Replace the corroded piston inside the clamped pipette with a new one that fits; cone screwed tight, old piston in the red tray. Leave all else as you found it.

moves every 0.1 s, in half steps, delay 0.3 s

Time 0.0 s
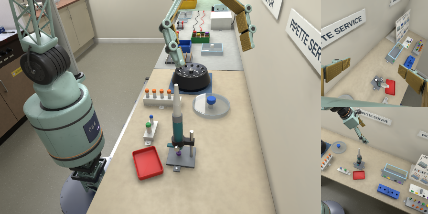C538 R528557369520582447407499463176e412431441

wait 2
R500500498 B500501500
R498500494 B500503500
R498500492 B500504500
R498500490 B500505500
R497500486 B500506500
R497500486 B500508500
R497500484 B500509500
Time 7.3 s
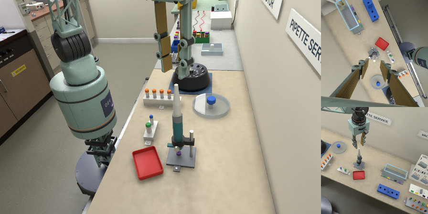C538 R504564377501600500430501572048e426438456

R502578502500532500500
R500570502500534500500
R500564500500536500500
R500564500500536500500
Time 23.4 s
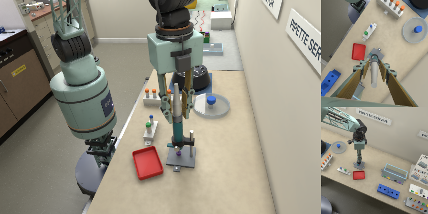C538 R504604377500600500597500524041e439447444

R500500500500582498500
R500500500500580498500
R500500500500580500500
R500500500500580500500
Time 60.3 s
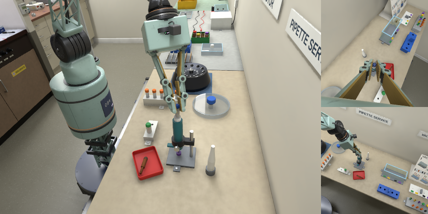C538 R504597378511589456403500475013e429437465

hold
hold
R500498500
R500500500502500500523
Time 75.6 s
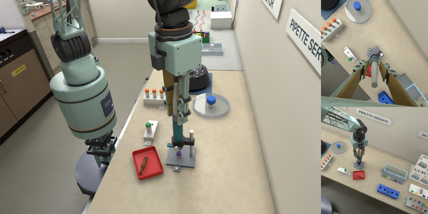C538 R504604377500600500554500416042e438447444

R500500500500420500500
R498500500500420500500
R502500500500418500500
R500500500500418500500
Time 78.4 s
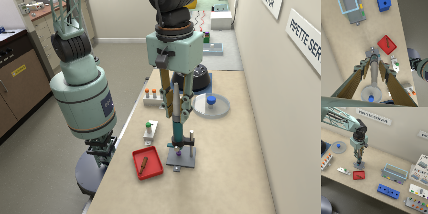C538 R504603377500600500418500557039e439447444

hold
R498500500500534500500
R498500500500568500500
R498500500500582500500
R498500500500584500500
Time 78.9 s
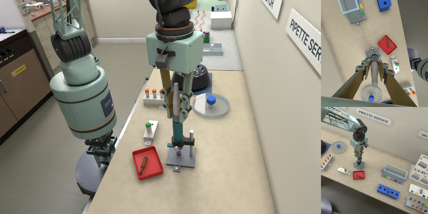C538 R504603377500600500420500559030e439447444

R498500500500584500500
R498500500500582500500
R498500502500582500500
R498500502500582500500
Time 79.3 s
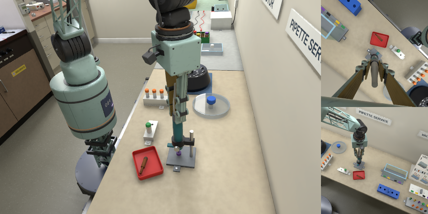C538 R504603377500600500469500595030e439447444

R498500500500582500500
R498500500500584500500
R498500500500584500500
R498500502500582500500
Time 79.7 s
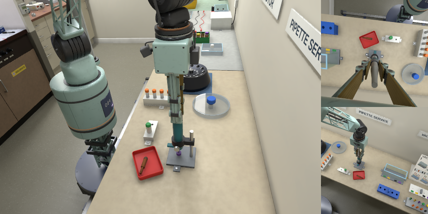C538 R504603377500600500522500598030e438447444

R500500502500582500500
R500500502500582500500
R498500500502582500500
R498500500502582500500
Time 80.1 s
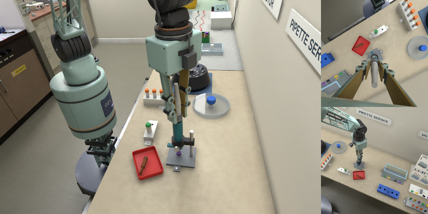C538 R504604377500600500580500560030e438446444

R498500502500582500500
R500500502500582500500
R500500502502582500500
R500500500502582500500
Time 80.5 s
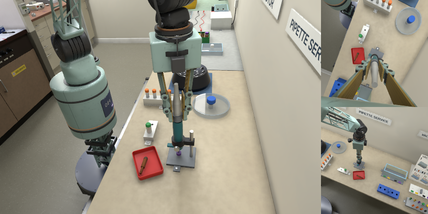C538 R504604377500600500600500501030e438447444

R500500500500582500500
R500500502500582500500
R500500502500582500500
R500500500500582500500
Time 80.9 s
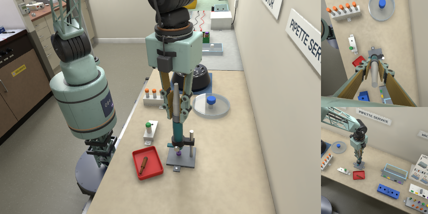C538 R504604377500600500582500442030e438447444

R500500500500580500500
R500500500500580500500
R500500502500582500500
R500500500500582498500
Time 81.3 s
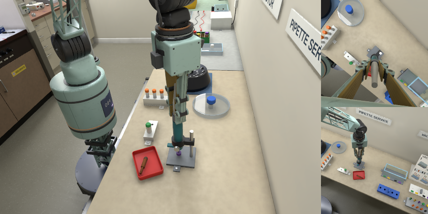C538 R504604377500600500532500405030e439447444

R500500500500582498500
R500500500500576500511
R500500500500546500500
R500500500500516500500
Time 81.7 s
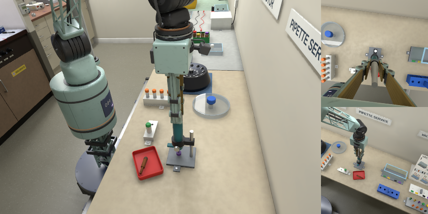C538 R504604377500600500471500404030e438447444

hold
R500500500502494500500
R500500500500464500500
R500500500500434500500
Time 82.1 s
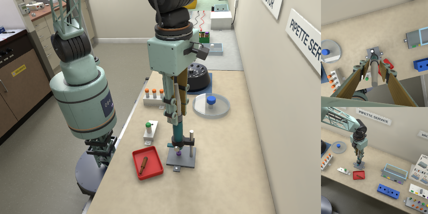C538 R504604377500600500445500417042e438447444

R500500502500420500500
R500500500500418500500
R500500500500418500500
R500500500500418500500
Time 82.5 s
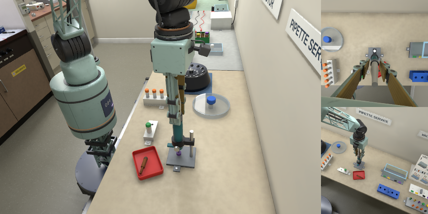C538 R504604377500600500475500403042e439447444

R500500500500418500500
R500500500500418500500
R500500500500418500500
R500500500500418500500
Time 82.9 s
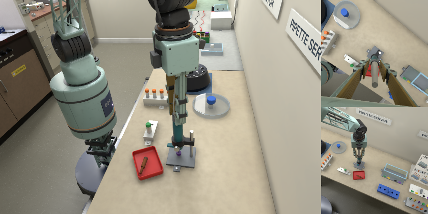C538 R504604377500600500537500407042e438447444

R500500500500420500500
R500500500500420500500
R500500500500418500500
R500500500500418500500
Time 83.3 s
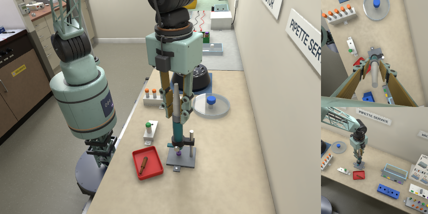C538 R504604377500600500580500440042e438447444

R500500500500418500500
R500500500500418500500
R500500500500418500500
R500500500500418502500
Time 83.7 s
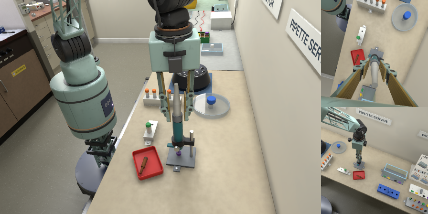C538 R504604377500600500600500506042e438447444

R500500500500418500500
R500500500500420500500
R498498500500420500500
R500500500500418500500
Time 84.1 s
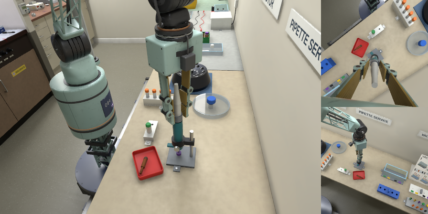C538 R504604377500600500577500564042e439447444

R500500500500418500500
R500500500500418500500
R500500500500418500500
R500500500500418500500
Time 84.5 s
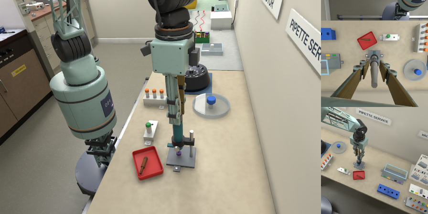C538 R504604377500600500533500594042e438447444

R502500500500420500500
R500500500500420500500
R500500500500418500500
R500500500500424500500
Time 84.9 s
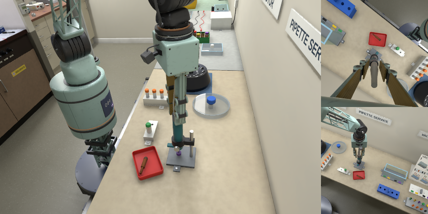C538 R504604377500600500464500593042e439447444

R500500500500454500500
R500500500500484498500
hold
R500500500500502500479
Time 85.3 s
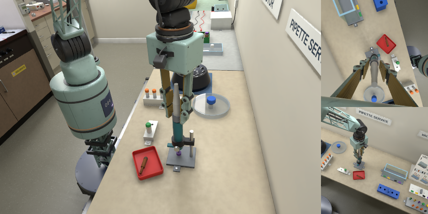C538 R504604377500600500419500559042e439447444

hold
hold
hold
hold
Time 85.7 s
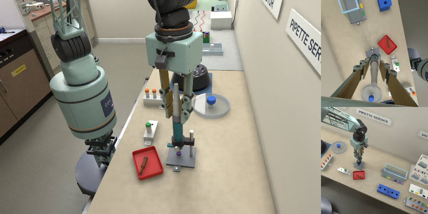C538 R504604377500600500418500557039e438447444

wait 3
R498500500500534500500
R498500500500568500500
R498500500500582500500
R498500500500582500500
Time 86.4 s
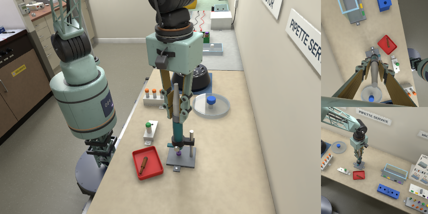C538 R504604377500600500418500557031e439447444

R498500500500582500500
R498500500500584500500
R498500500500584500500
R498500502500582500500
